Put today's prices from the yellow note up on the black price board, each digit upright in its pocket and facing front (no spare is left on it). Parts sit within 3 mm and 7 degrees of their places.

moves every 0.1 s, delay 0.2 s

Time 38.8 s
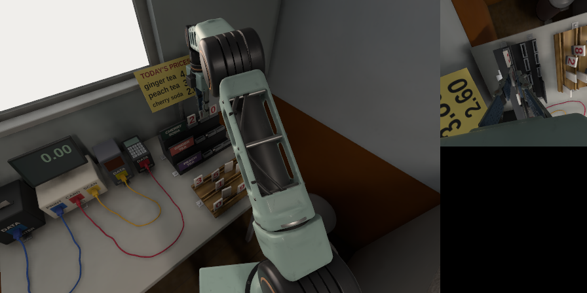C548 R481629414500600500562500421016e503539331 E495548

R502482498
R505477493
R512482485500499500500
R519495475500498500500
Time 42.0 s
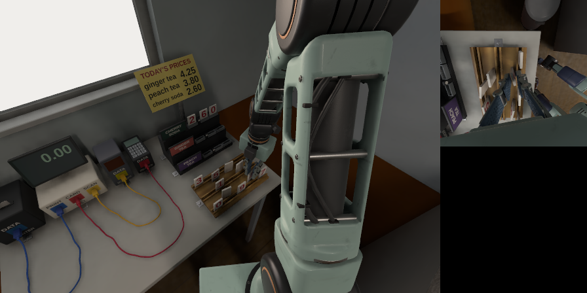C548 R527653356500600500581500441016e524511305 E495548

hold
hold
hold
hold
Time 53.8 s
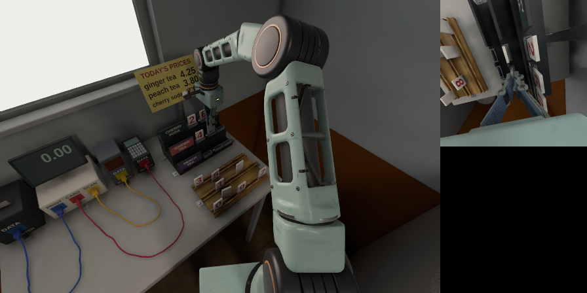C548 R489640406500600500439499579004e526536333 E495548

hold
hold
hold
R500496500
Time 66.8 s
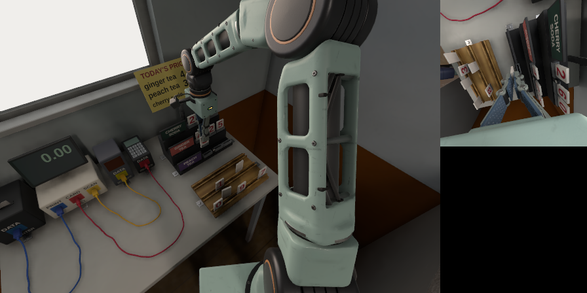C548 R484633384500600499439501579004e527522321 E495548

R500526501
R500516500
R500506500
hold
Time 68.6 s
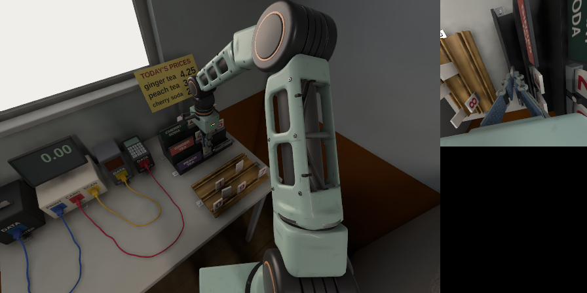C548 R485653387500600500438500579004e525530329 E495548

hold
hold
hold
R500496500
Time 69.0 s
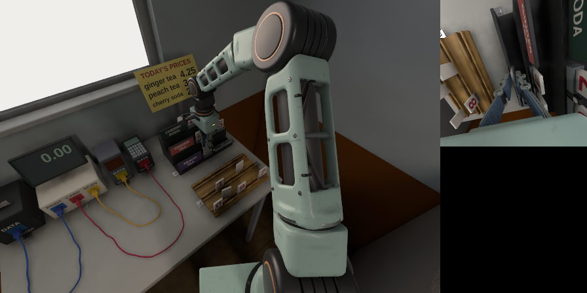C548 R485653387500600500438500579016e525530329 E495548

R500490500
R502482499
R506475496
R515476490
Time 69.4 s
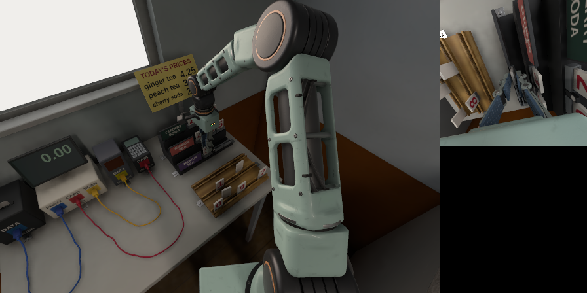C548 R485650387500600500438500579016e526528327 E495548

R526483483500498500500
R535491479
R541495475499498500500
R541497474499497500500
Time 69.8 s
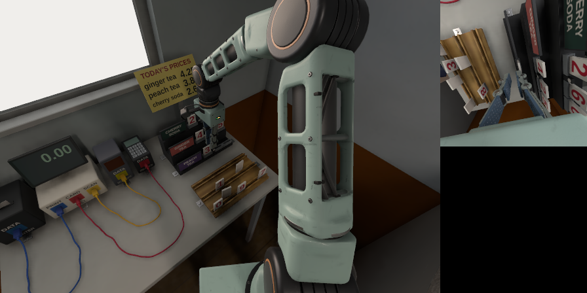C548 R491642383500600501437499578016e530522321 E495548

R539498475500497500500
R534500478500498499500
R525504484499499499500
R516509491
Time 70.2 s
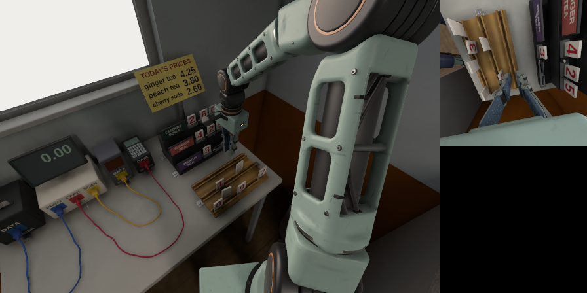C548 R511640371499600501434499575016e539513307 E495548

R508511495
R502508498
hold
hold
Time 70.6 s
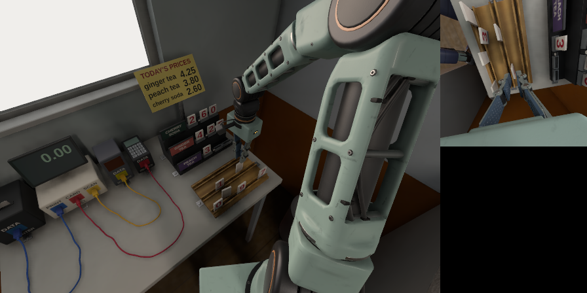C548 R516644367500600500434500575016e540513307 E495548

hold
R500505501
R501510501
R501516501
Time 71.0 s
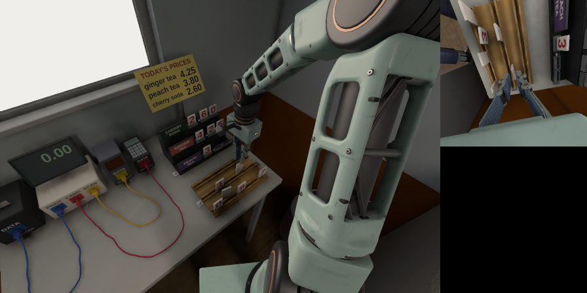C548 R516644367500600500434500575016e540513307 E495548

R500519500
R500516499500499500500
R500510500500499500484
hold
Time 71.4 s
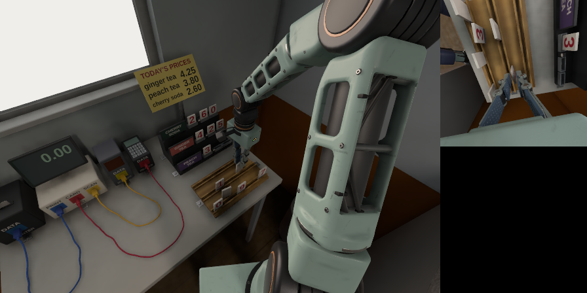C548 R517652367500600500433500574016e541517313 E495548

hold
hold
hold
hold
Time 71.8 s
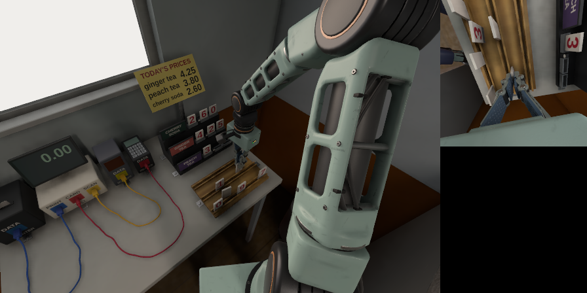C548 R517653367500600500433500574005e541517313 E495548

R500499500
R500493500
R499486500
R499474500
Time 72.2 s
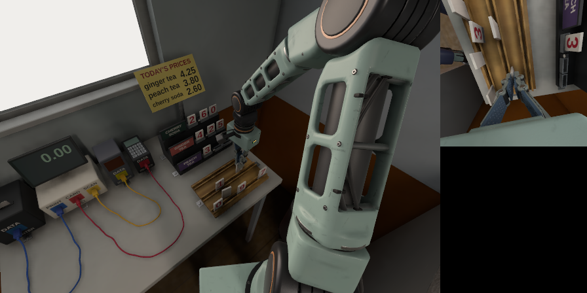C548 R517652367500600500433500574004e541517313 E495548

R498466502500501500500
R495468507500506500500
R491479513500513500500
R489491515500525500500
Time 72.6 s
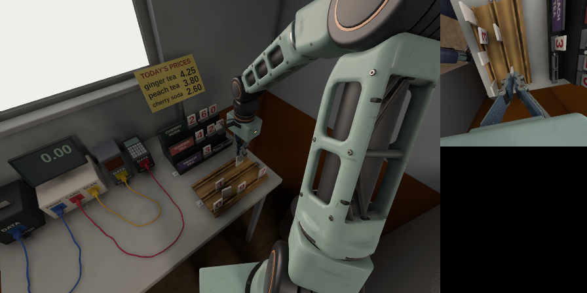C548 R516639369500600500436500577004e540512306 E495548

R491499513500537501500
R492501511500542501500
R493502511500543500500
R493502510501542500500
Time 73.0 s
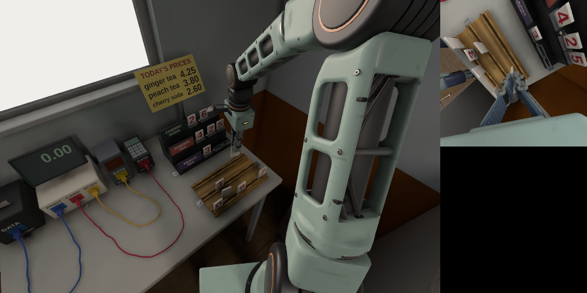C548 R511637374500600500481500598004e535513308 E495548

R493502510501542500500
R493502510501543500500
R492503511500543500500
R492502511500542501500
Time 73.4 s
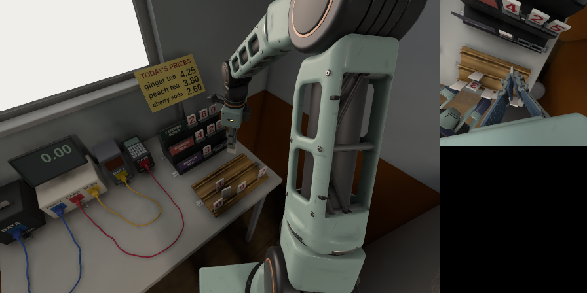C548 R508638379500600500544500590004e529515311 E495548

R493501510500543501500
R493502509501543500500
R493502510501542500500
R493502510500542500500
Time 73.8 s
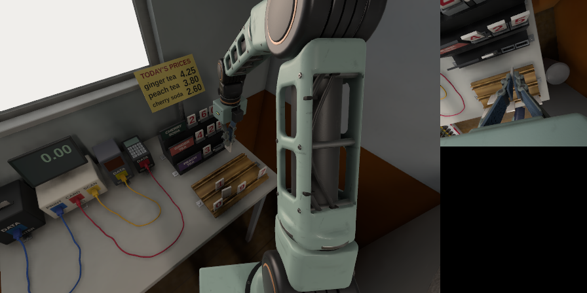C548 R505639383500600500590500544004e523517314 E495548

R493502510500543501500
R492502511500544501500
R493502511501543500500
R493502510501543500500
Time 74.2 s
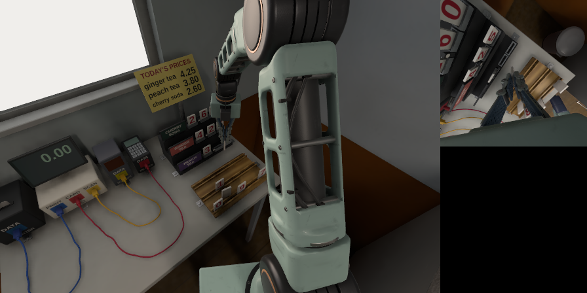C548 R502640388500600500598500481004e517520317 E495548

R492503510500540500500
R491507513500534500500
R490511515501524500500
R493512510501513500500
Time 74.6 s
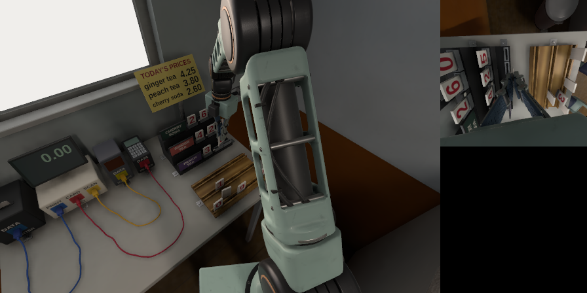C548 R498642393500600500570500429004e510524320 E495548

R497510504
R500506501
R500502500500500501500
hold
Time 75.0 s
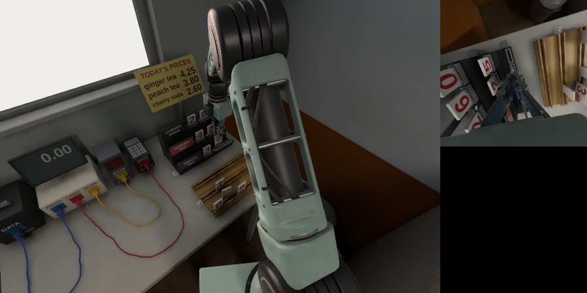C548 R496646395501600500562500421004e507527322 E495548

hold
R500503499
R500506499500501500500
R500509499
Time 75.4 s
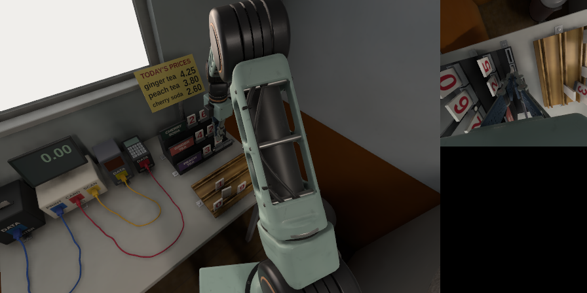C548 R496646395500600500562500421004e508527323 E495548

R500510500
R500511500
R500510500
R500508499
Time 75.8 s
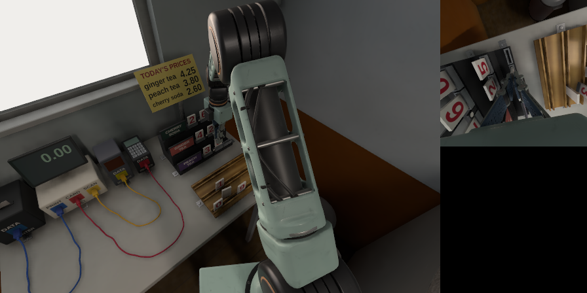C548 R496651395500600501561501421004e507529324 E495548

R500505500
R501503500
hold
hold
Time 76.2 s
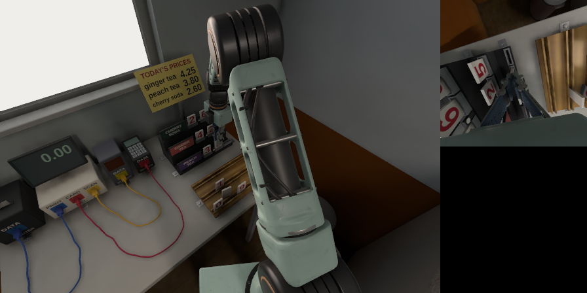C548 R496653395499600500561501421004e507530325 E495548

R500501499500500499510
hold
hold
hold
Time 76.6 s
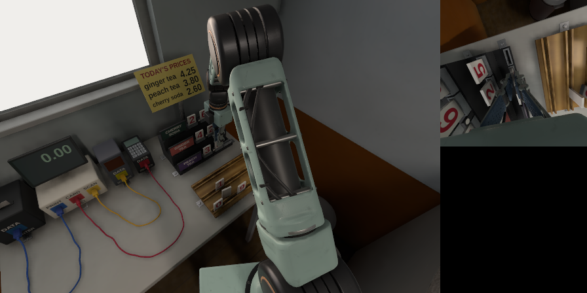C548 R496653395500600500561500421012e507530325 E495548

R500496501
R500489501
R500480496
R500474489
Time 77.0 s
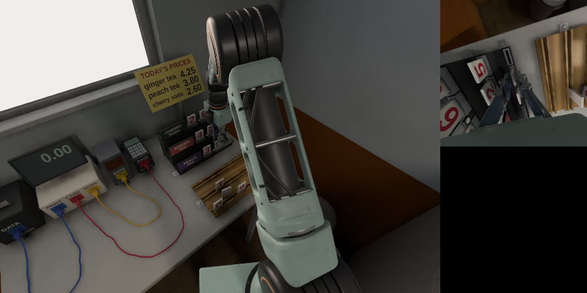C548 R496651395500600500561500421016e507529324 E495548

R501476477
R501485463499500500500
R500494452
R500497447
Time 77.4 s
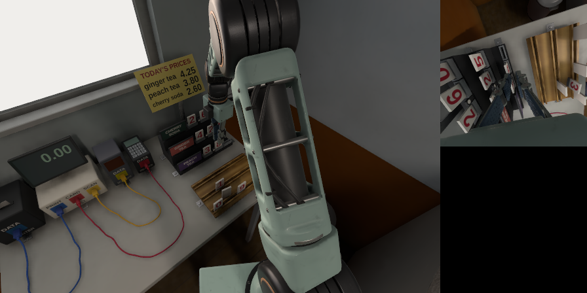C548 R496642385500600501561500421016e508520314 E495548

R500498445
R500498446499499500500
R500499446
R500498445
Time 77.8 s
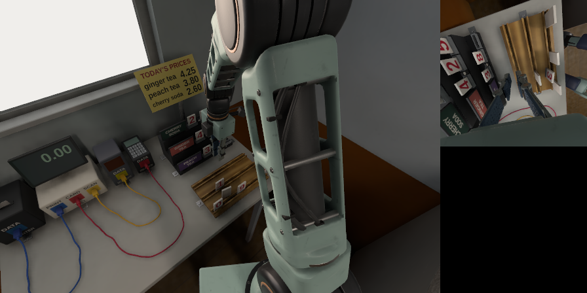C548 R497641362500600501562501421016e511510299 E495548

R500498446
R500499448
R500501453499499500500
R500504464
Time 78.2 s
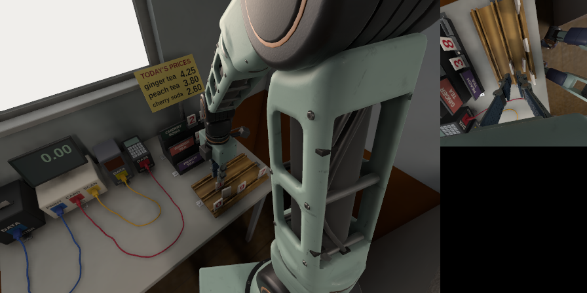C548 R497640338500600501562500421016e517503283 E495548

R500508477
R500510489
R500509496
hold
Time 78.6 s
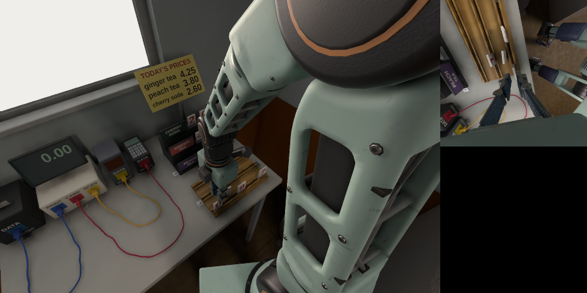C548 R497643327500600501563500422016e519502279 E495548

hold
hold
hold
R500505501500501500500
